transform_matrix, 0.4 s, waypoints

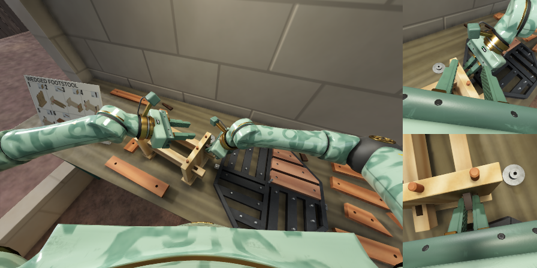R 419 -26 120, 27 45 -85, 87 -50 1, 10. L 394 51 272, 34 -80 -49, -92 -39 -2, 40. Base. Camera 116 2 616, 61 2 -79, 3 -100 0
right matrix: 0.417 0.868 0.270 0.419 0.742 -0.497 0.451 -0.026 0.525 0.012 -0.851 0.120; gripper: 0.010
left matrix: 0.176 -0.922 0.344 0.394 -0.461 -0.386 -0.799 0.051 0.870 -0.018 -0.493 0.272; gripper: 0.040
base: 0.000 0.000 0.000

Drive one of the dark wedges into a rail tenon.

right matrix: 0.423 0.870 0.253 0.420 0.750 -0.493 0.441 -0.026 0.508 0.003 -0.861 0.107; gripper: 0.000
left matrix: 0.177 -0.922 0.344 0.395 -0.461 -0.386 -0.799 0.051 0.870 -0.017 -0.494 0.271
